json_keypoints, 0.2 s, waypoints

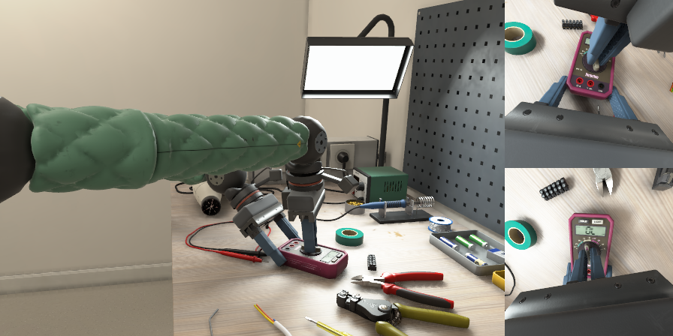R 1066 121 44, 13 4 -99, -50 -86 -10, 8. L 1034 155 16, 54 -51 -67, -69 -73 0, 74. Camera 810 -615 391, 18 95 -25, 98 -19 0
{"right": {"points": [1050.8, 115.8, 162.9, 1073.1, 132.9, 45.4, 1059.2, 109.0, 42.6]}, "left": {"points": [968.5, 216.5, 95.5, 1001.0, 120.8, 15.4, 1066.0, 189.3, 15.7]}}

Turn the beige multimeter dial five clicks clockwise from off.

{"right": {"points": [1051.1, 115.7, 162.7, 1073.7, 128.1, 45.1, 1059.4, 114.4, 42.6]}, "left": {"points": [968.5, 216.7, 94.9, 1004.7, 125.0, 14.6, 1062.3, 186.0, 14.8]}}
